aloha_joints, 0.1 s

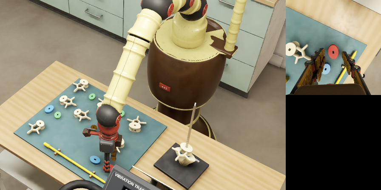R joints -7 51 7 75 -1 47 -110, 745 83 56, -1 -1 -100, 89 46 -1, 49. Torso joints 194. Base. Camera 1500 678 1417, -60 -37 -72, -57 82 5
[-0.118, 0.891, 0.120, 1.312, -0.009, 0.823, -1.920, 0.37, 0.194, 0.000, 0.000, 0.000]

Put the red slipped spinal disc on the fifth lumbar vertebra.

[-0.117, 0.913, 0.130, 1.304, -0.004, 0.796, -1.924, 0.37, 0.194, 0.000, 0.000, 0.000]
